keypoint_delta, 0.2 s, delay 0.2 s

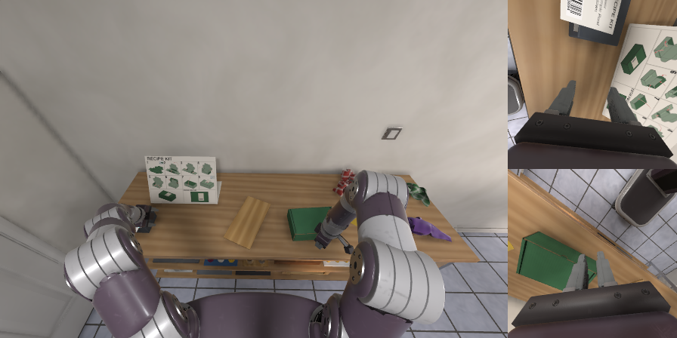R 289 782 353, 0 100 6, -70 5 -71, 20. L -499 808 495, 2 88 47, 3 -47 88, 60. Base. Camera 1814, 0 69 72, 100 0 0

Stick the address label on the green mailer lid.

R500500500 L500501500 B471593498
